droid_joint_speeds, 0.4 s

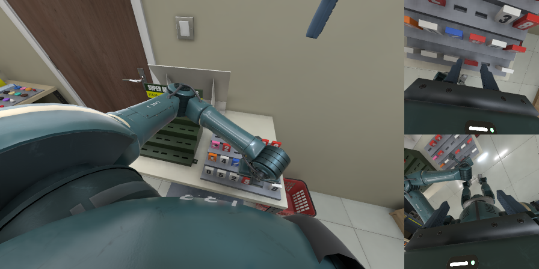R joints 154 13 -101 86 -29 100 -108, 288 -3 539, 0 0 -100, 0 -100 0, 110. L joints 75 20 -99 116 -125 93 119, 381 42 93, 31 11 -95, 36 -93 1, 43. Torso joints 491. Base. Head 37 47. Camera 93 48 559, 55 41 -73, 60 -80 0

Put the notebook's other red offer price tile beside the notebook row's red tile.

[0.00, 0.00, 0.00, 0.00, 0.00, 0.00, 0.00, 0.00, -0.09, -0.04, -0.09, -0.10, -0.12, -0.07, -0.02, 0.61, 0.000, 0.000, 0.000, 0.000, 0.00, 0.00]
